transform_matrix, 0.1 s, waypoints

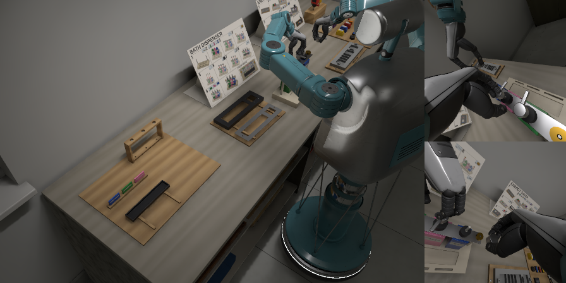R 565 -207 244, 0 0 -100, 100 0 0, 14, tips 15 33 124, 24 62 125, 6 61 125. L 558 -62 211, 1 -3 -100, -1 100 -3, 28, tips 15 -24 125, 23 -66 124, 6 -67 124. Base. Camera -550 1028 1139, 61 -35 -72, -49 -87 1
right matrix: -0.001 1.000 -0.002 0.565 1.000 0.001 -0.004 -0.207 -0.004 -0.002 -1.000 0.244; gripper: 0.014; thumb: 0.015 0.033 0.124; index: 0.024 0.062 0.125; middle: 0.006 0.061 0.125
left matrix: -1.000 -0.010 0.007 0.558 -0.010 0.999 -0.032 -0.062 -0.006 -0.032 -0.999 0.211; gripper: 0.028; thumb: 0.015 -0.024 0.125; index: 0.023 -0.066 0.124; middle: 0.006 -0.067 0.124
base: 0.000 0.000 0.000

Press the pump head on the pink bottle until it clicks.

right matrix: -0.001 1.000 -0.003 0.568 1.000 0.001 -0.003 -0.208 -0.003 -0.003 -1.000 0.243; gripper: 0.000; thumb: 0.016 0.043 0.121; index: 0.023 0.057 0.124; middle: 0.007 0.056 0.123
left matrix: -1.000 -0.006 0.003 0.559 -0.006 1.000 -0.003 -0.060 -0.003 -0.004 -1.000 0.193; gripper: 0.036; thumb: 0.015 -0.024 0.124; index: 0.023 -0.075 0.127; middle: 0.007 -0.075 0.127
base: 0.000 0.001 0.000
